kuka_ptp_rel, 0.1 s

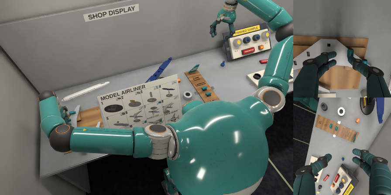R joints 118 74 -74 84 -67 112 -165, 459 -296 357, -1 0 -100, 90 43 -1, 52, tips 0 -35 146, 12 34 146, -12 34 147. L joints 68 95 -75 69 -72 73 -12, 421 628 61, 4 0 -100, 100 -1 4, 28, tips 0 23 145, 12 -22 147, -12 -22 146. Torso joints 474. Base. Camera -208 341 930, 58 -18 -80, -33 -94 -3

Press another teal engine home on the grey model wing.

R: GRIP(51.5)
L: PTP_REL {A1 -0.29, A2 0.03, A3 -0.05, A4 0.14, A5 0.09, A6 -0.36, A7 -0.01}
L: GRIP(28.5)
L: SET_thumb({thumb_x 0.0, thumb_y -0.4, thumb_z 1.0})
